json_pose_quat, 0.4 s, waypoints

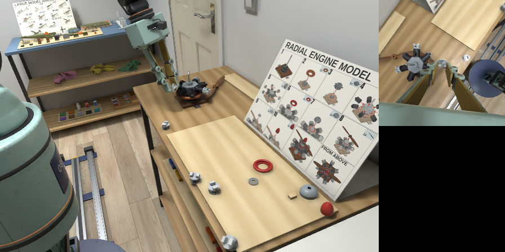R 551 211 917, 21 -23 -95, -88 -46 -8, 28. Camera 292 -753 1353, 26 80 -53, 93 -36 -9
{"arm": {"position": [0.551, 0.211, 0.917], "rotation": [0.045, 0.841, -0.517, 0.150], "gripper": 0.028}}

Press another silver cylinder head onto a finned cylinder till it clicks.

{"arm": {"position": [0.589, 0.367, 0.906], "rotation": [0.188, 0.763, -0.544, 0.293], "gripper": 0.026}}
